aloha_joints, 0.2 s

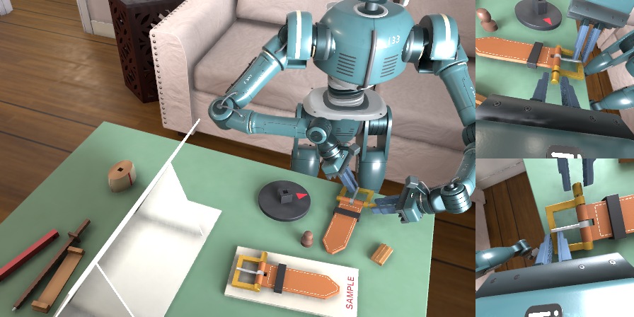R joints 46 44 -68 124 -126 61 8, 390 -37 21, 26 55 -79, 90 -43 0, 12. L joints 55 22 -56 67 -73 85 -83, 481 20 37, -35 -73 -58, -90 43 0, 25. Torso joints 431. Base. Camera 1333 -334 979, -74 -4 -67, -5 100 0
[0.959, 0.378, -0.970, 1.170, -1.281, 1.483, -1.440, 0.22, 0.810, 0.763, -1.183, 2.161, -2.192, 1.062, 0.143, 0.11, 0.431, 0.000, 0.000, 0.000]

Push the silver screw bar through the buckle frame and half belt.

[0.955, 0.375, -0.954, 1.178, -1.255, 1.485, -1.434, 0.22, 0.746, 0.821, -1.158, 2.185, -2.210, 0.925, 0.109, 0.00, 0.431, 0.000, 0.000, 0.000]
